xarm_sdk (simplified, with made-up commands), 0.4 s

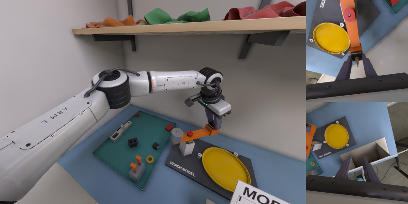R 335 -299 323, 0 0 -100, -65 -76 1, 40. L 588 -134 182, 25 -36 -90, 82 57 0, 35. Base. Camera 155 29 531, 80 27 -54, 32 -95 0
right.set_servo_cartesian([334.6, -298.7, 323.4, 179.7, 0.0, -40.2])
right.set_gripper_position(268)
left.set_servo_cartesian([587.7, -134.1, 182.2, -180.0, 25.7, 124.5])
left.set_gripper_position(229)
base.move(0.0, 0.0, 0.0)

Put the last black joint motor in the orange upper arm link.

right.set_servo_cartesian([334.2, -298.5, 323.3, 179.7, 0.0, -40.2])
left.set_servo_cartesian([587.7, -134.2, 181.1, -180.0, 25.7, 124.4])
left.set_gripper_position(329)
base.move(-0.1, 0.0, 0.0)
